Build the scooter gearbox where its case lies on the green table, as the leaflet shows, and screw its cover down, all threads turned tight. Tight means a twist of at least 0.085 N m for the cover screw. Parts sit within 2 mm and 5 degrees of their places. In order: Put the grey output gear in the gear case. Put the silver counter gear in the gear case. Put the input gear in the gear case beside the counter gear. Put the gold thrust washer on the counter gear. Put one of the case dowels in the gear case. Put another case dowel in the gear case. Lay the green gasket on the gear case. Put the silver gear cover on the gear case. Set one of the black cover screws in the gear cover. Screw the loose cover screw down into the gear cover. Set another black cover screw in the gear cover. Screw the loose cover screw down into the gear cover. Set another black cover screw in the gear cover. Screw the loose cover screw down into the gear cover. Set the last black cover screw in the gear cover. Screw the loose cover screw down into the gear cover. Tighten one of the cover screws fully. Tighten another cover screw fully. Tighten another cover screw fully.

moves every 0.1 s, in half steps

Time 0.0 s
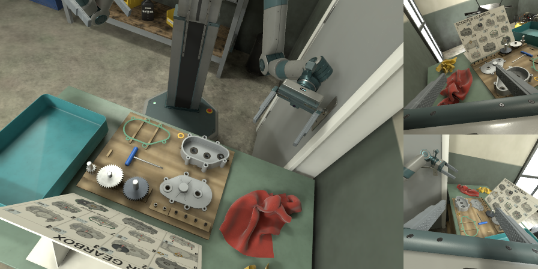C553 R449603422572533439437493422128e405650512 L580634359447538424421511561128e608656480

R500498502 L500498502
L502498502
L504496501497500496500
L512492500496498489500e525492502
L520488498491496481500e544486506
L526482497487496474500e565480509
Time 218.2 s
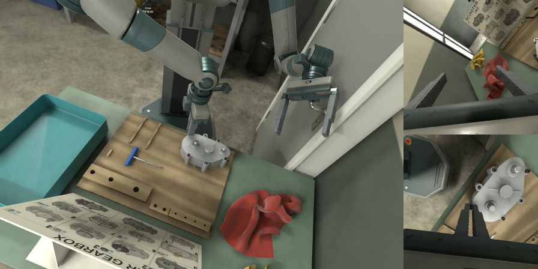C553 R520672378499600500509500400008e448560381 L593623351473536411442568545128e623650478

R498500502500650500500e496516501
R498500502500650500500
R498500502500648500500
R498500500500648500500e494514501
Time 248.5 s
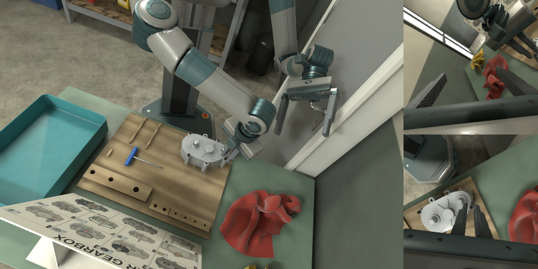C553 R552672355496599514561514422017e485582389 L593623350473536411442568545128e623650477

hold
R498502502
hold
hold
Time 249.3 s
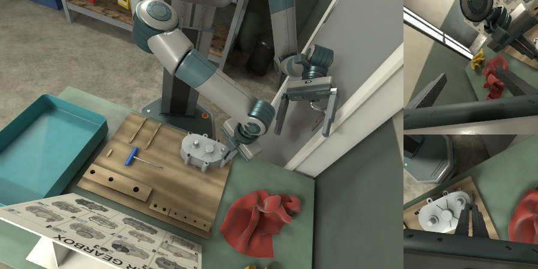C553 R553673355496599513561513422008e485583389 L593623351473536411442568545128e623650477

hold
hold
R496498501499540506504
R496498501498582511500
R496498501497618517500
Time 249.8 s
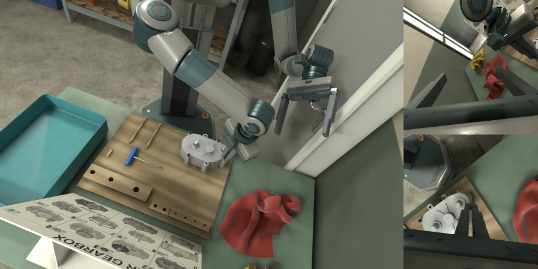C553 R553673355497599514541514410008e485583389 L593623351473536411442568545128e623650477

R496498501495632519500
R496498503495636519500
R496498503495636519500
R496498503495636519500
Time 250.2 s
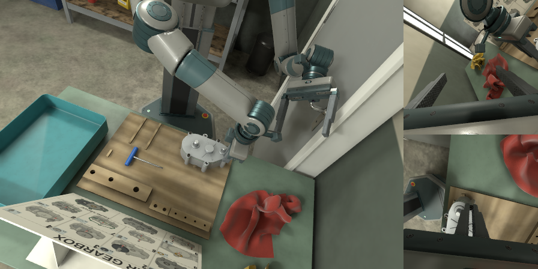C553 R553673355497599514477513404008e485583389 L593623350473536411442568545128e623650477

R496498503495636519500
R496498503495636519500
R498498502495630519500
R498498502496596513500
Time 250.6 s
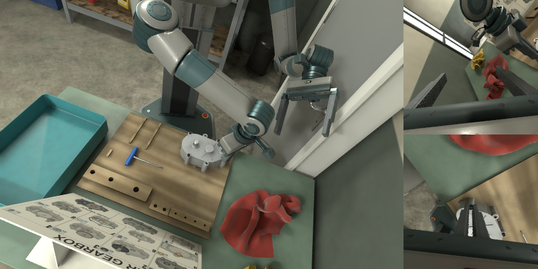C553 R552673355497599514413504451009e485583389 L593623351473536411442568545128e623650477

R498498502497556509504
R498498502498522502500
hold
hold
hold
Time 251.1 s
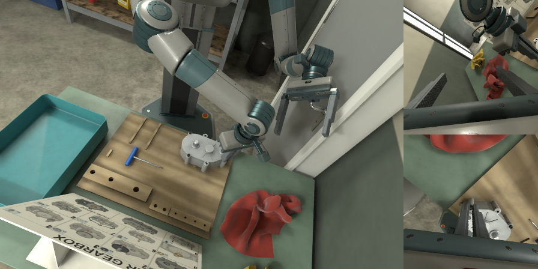C553 R552673355496599514406501466009e485583389 L593623350473536411442568545128e623650477

hold
hold
R498498502500500500510
R498498502500500500508
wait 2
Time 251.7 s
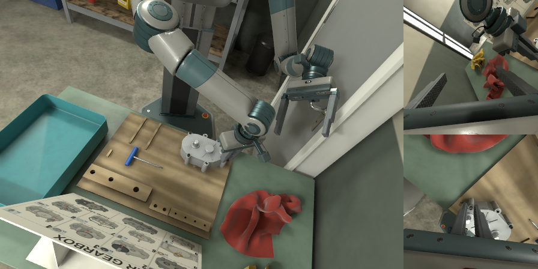C553 R553673355496599514406501466017e485583389 L593623350473536411442568545128e623650477

R496492503
R496480503
R490466502500496498500
R480456502498490498500
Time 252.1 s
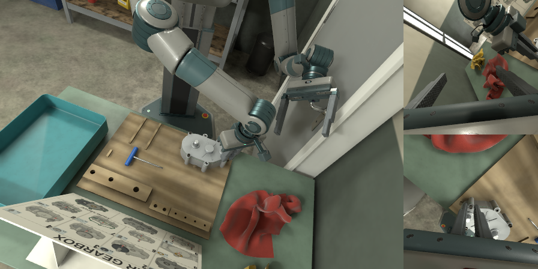C553 R552671355496599514406501465017e484581389 L593623350473536411442568545128e623650477

R454460502495474497500
R417474503493454495500
R386488500490436492500
R368496500488426490500
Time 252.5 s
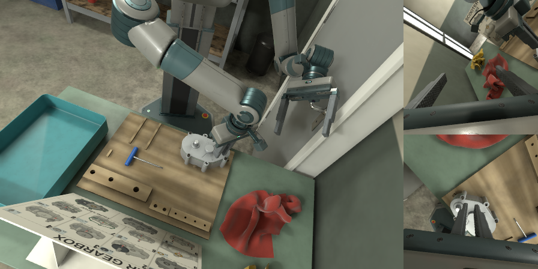C553 R543666355496600509415502447017e470577384 L593623351473536411442568545128e623650477

R370500499488426490500e355478486
R384504501488432492500
R411516502491446496500
R444532504495466497500
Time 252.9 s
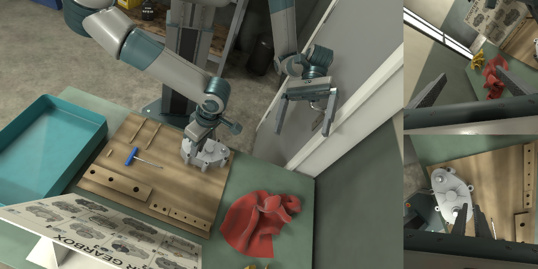C553 R525667354499600502438501421017e448574383 L593623350473536411442568545128e623650477

R470536503
R488532502500494500500
R494520501
hold
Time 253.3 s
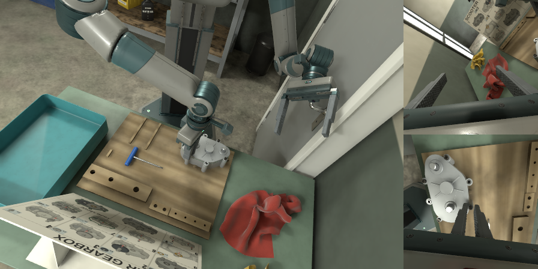C553 R520673354500600500447500415017e445577383 L593623350473536411442568545128e623650477

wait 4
R498498500
hold
R498498500
hold
hold
R498498502500500500483
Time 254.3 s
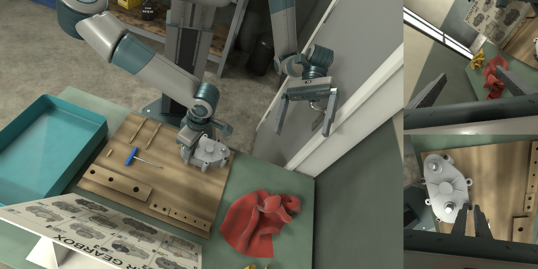C553 R520673354500600500447500415017e445577383 L593623350473536411442568545128e623650477

hold
hold
hold
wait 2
R498498500500542500504
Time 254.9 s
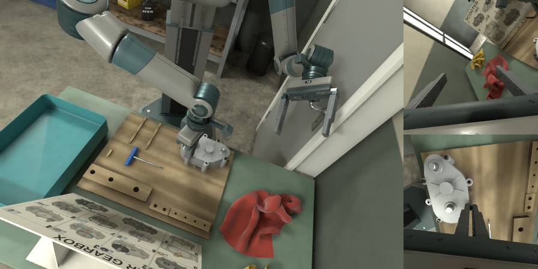C553 R520673354499600501447500415008e446577383 L593623351473536411442568545128e623650477

R498498500500584500500
R498498500500620500500
R498498500498632500500
R498498500498636500500
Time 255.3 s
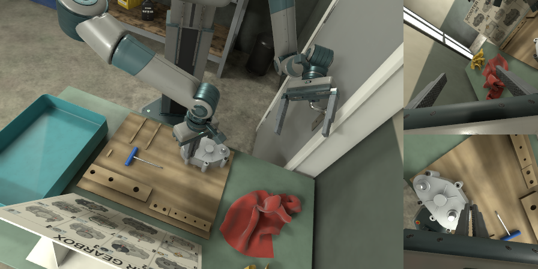C553 R520673354500600501412500453008e445579384 L593623350473536411442568545128e623650477

R498498500498636500500
R498498502498636500500
R498498502498636500500
R498498502498638500500e500510502
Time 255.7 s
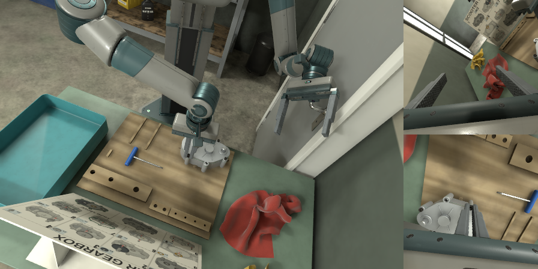C553 R520673354500600500403500525008e444581384 L593623350473536411442568545128e623650477

R500498502500632500500
R500498502500596498500
R500498502500556498500
R500498502500522498504
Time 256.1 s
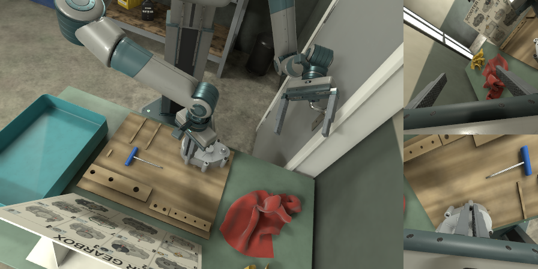C553 R520673354500600500431500572009e444582385 L593623351473536411442568545128e623650477

hold
R500498502500502500500
hold
hold
hold
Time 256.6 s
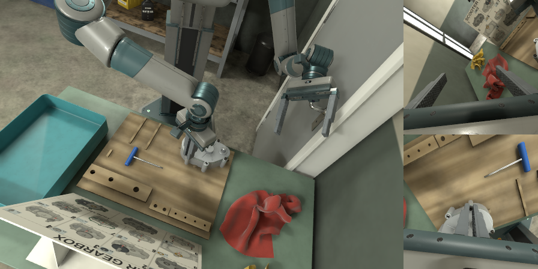C553 R520673354500600500435500576009e444582385 L593623351473536411442568545128e623650477

R500498502500500500510
R500498502500500500508
hold
hold
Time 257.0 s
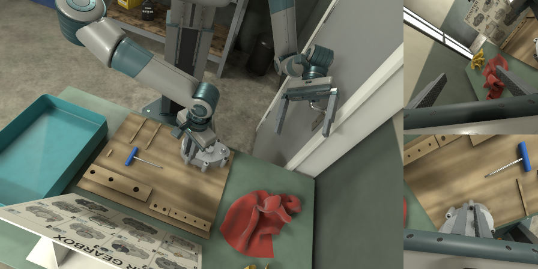C553 R520673354500600500436500576017e444582385 L593623350473536411442568545128e623650477

R498492502
R498478502
R501466504500492500500
R508458509500480500500
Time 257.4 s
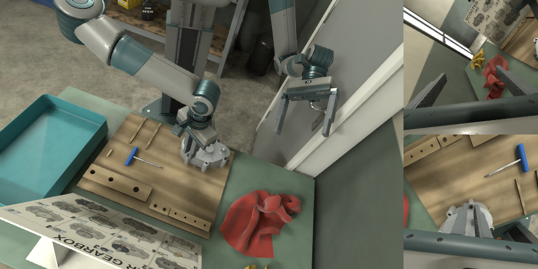C553 R520671354500600500435500576017e444581384 L593623350473536411442568545128e623650477

R517464517500454502500
R531476527501424506500
R543488535501398508500
R550496540502384510500
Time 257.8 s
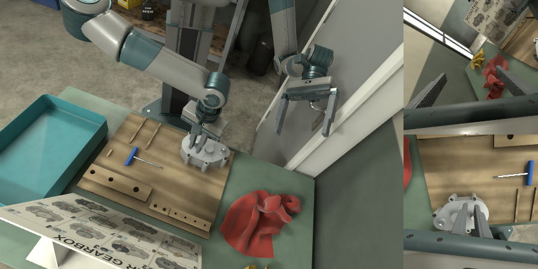C553 R525667358497600500410497543017e448578383 L593623351474536411442568545128e623650477

R552498541501378508500
R550498542502376510500
R552496541503376508500
R552496539504376509500
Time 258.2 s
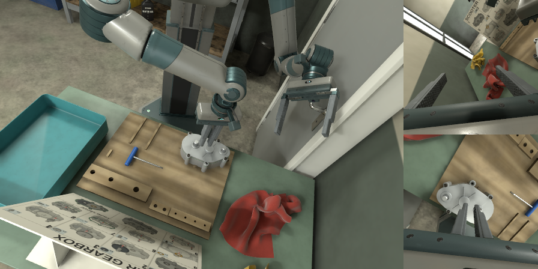C553 R534667364492600498403492477017e458576383 L593623350473536411442568545128e623650477

R552498539504376509500
R552498539502376510500e562480503
R551500537501380508500
R547502534501390506500
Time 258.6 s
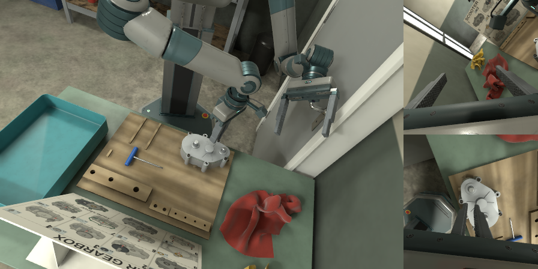C553 R542667370490599493439488421017e467573383 L593623350473536411442568545128e623650477

R538512528501414506500
R522528520501444504500
R510536512
R501532506
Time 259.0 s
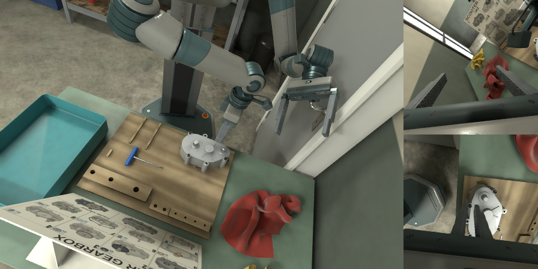C553 R546671373490599490467488406017e473574384 L593623351473536411442568545128e623651477

R500520502
hold
hold
hold
hold
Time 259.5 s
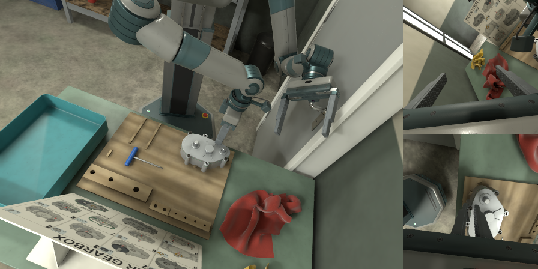C553 R547673373491599490467488406017e473576385 L593623351473536411442568545128e623650477

R496498503500500500483
hold
hold
hold
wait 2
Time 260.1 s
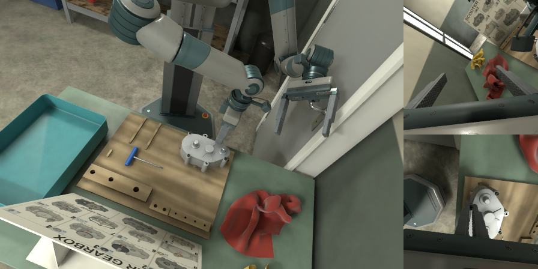C553 R547673373491599490468488406008e473576385 L593623350473536411442568545128e623651477

R498498500497540496504
R498498500492582491500
R498498500490618488500
R498500502487632486500
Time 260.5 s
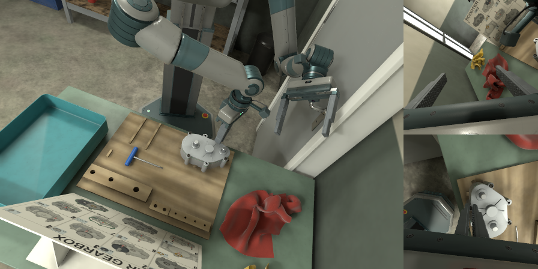C553 R547673373491599491431487428008e473577385 L593623351473536411442568545128e623651477

R498500502487634486500
R498500502488636488500
R498500502488636488500
R498500502488636488500
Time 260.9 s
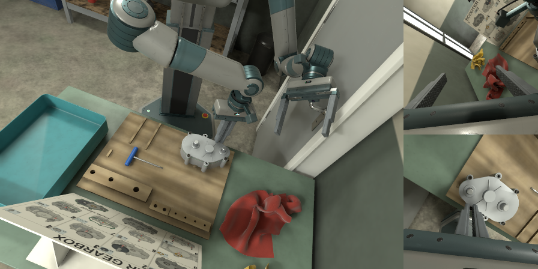C553 R547673373491599491401490495008e471582385 L593623350473536411442568545128e623650477

R498500502487636486500
R498500502488630488500e497524507
R498500502490596490500
hold
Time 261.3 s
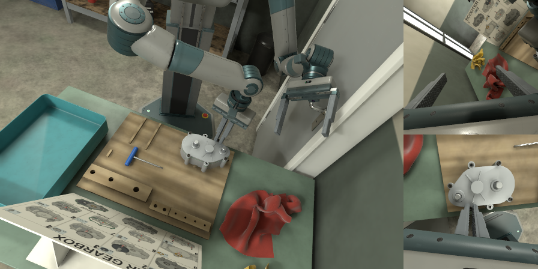C553 R546673373491599490417498556008e470585386 L593623350473536411442568545128e623650477

hold
R501500504500506500504
hold
hold
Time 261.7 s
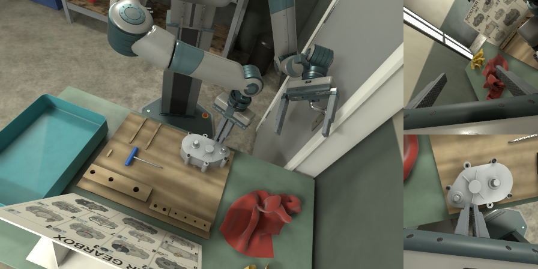C553 R546673373491599490421498561008e470586386 L593623350473536411442568545128e623650477

hold
hold
R498498502500500500500
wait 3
R498498502500500500512
hold
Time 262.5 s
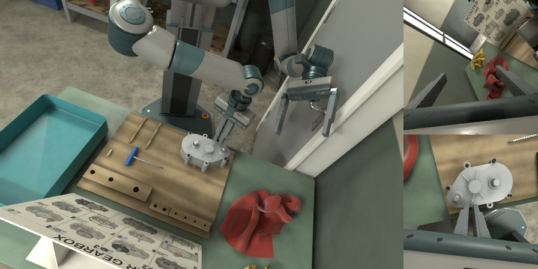C553 R546673373490599490421498561021e470586386 L593623350473536411442568545128e623650477

hold
hold
R498492502
R500474502500498498500
R498454502500496498500
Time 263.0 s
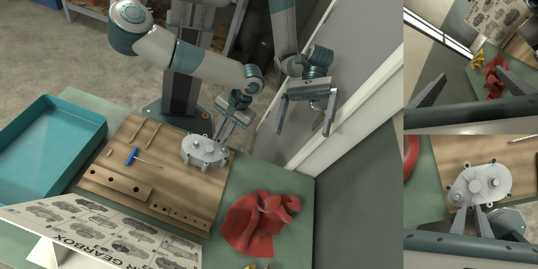C553 R546672373490599490421498561020e470585386 L593623350473536411442568545128e623650477

R494434501498486498500
R484428499493470497500
R468430494487440496500
R454440492481412497500
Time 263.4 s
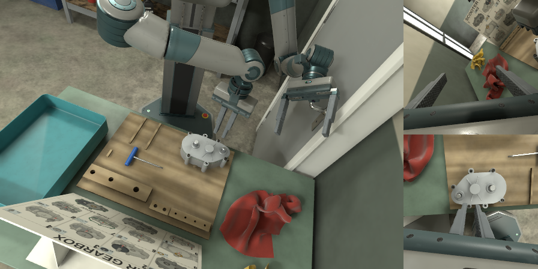C553 R544661372495599484410502544020e466578384 L593623350473536411442568545128e623650477

R443448490477392496500
R442452492475382496500e386440490
R442454494475380496500e373440497
R444454496475382496500e375442504
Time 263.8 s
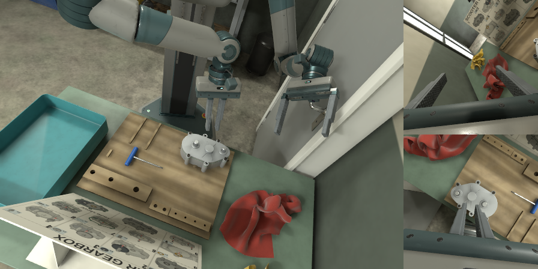C553 R536654370508596473401506489020e448569382 L593623350473536411442568545128e623650477

R449456499475388496500e372448511
R453460500477398496500e387454516
R460468501481414497500e402460518
R468474502487434496500e426470517
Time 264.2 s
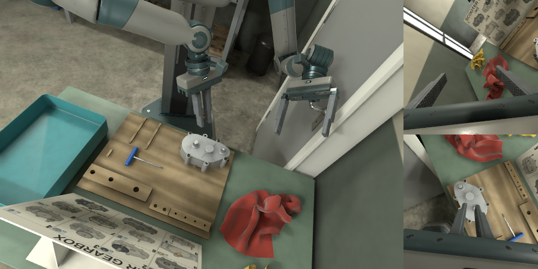C553 R529648370527592471423502436020e430561384 L593623351473536411442568545128e623650477

R478482502491456497500e452480513
R486488502496474499500
R494494503498486500500
hold
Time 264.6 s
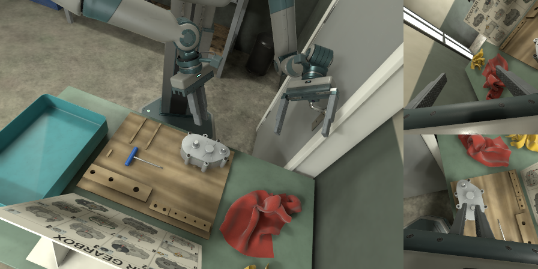C553 R526646370533591474438500421020e423558386 L593623350473536411442568545128e623650477

R498498502
hold
hold
hold
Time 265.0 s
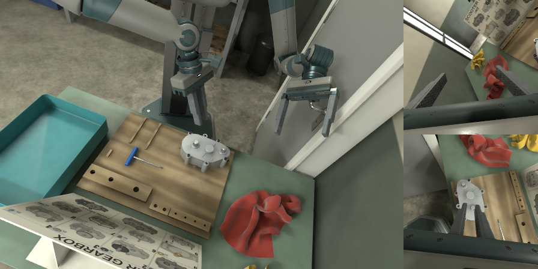C553 R526646370533591474439500421020e423558386 L593623350473536411442568545128e623650477

hold
hold
hold
hold
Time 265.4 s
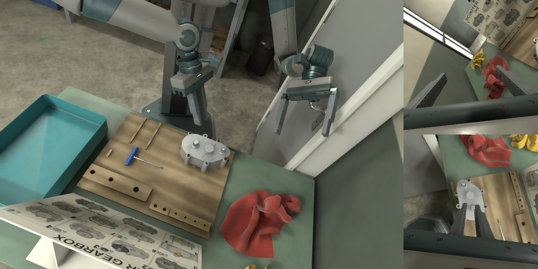C553 R526646370533591474438500421020e423558386 L593623350473536411442568545128e623650477

done
